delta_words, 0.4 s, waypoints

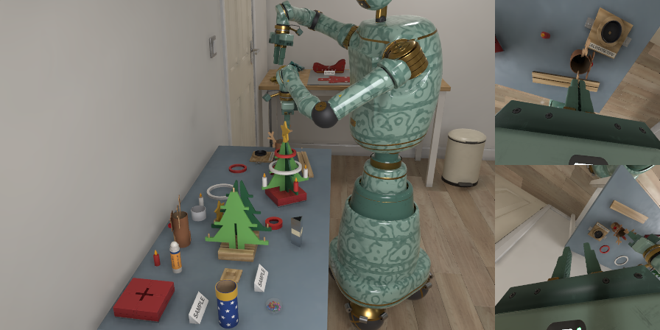R 122 361 1941, -14 99 -9, 58 1 -82, 24. L 137 577 1674, -2 100 1, 4 -1 100, 2. Base. Camera 1484, -2 40 92, 100 4 0

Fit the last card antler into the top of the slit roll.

R right 0 tipaway 0 L down 18 tipaway 0 close 2 B500500500
